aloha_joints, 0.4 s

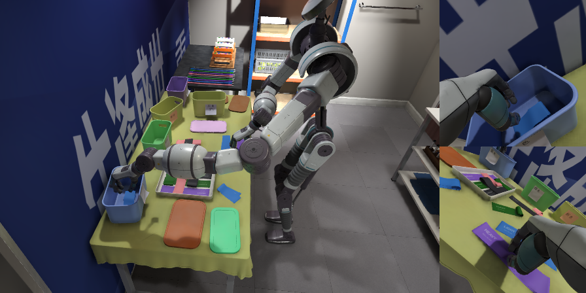R joints 32 33 -78 126 -10 -85 72, 360 38 20, 1 1 -100, 99 17 1, 7, tips 22 47 151, 30 74 153, 6 74 153. L joints 63 46 -55 60 53 -39 18, 883 500 116, 11 1 -99, -99 -6 -11, 23, tips 22 -36 153, 30 -79 154, 6 -79 155. Torso joints 548. Base. Camera 384 1386 1125, 6 -78 -63, -100 -9 2
[1.095, 0.809, -0.964, 1.048, 0.930, -0.677, 0.310, 0.19, 0.022, -0.036, 0.153, 0.030, -0.079, 0.154, 0.006, -0.079, 0.155, 0.555, 0.571, -1.369, 2.203, -0.168, -1.485, 1.259, 0.06, 0.022, 0.047, 0.151, 0.030, 0.074, 0.153, 0.006, 0.074, 0.153, 0.548, 0.000, 0.000, 0.000]

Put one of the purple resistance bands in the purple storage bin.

[1.098, 0.810, -0.963, 1.049, 0.930, -0.679, 0.310, 0.19, 0.022, -0.036, 0.153, 0.030, -0.079, 0.154, 0.005, -0.079, 0.155, 0.555, 0.571, -1.371, 2.198, -0.164, -1.483, 1.257, 0.11, 0.022, 0.042, 0.153, 0.030, 0.074, 0.154, 0.006, 0.075, 0.154, 0.548, 0.000, 0.000, 0.000]
